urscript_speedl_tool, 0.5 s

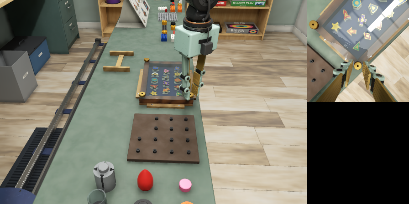R 136 526 778, 0 100 0, 84 0 55, 32. Base. Camera 589, 0 60 80, 100 0 0

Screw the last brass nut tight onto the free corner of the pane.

speedl(in_tool([0.000, 0.000, 0.000, 0.00, 0.01, -1.55]), a=5)
rq_move(209)
set_base([0.000, 0.000, 0.000])
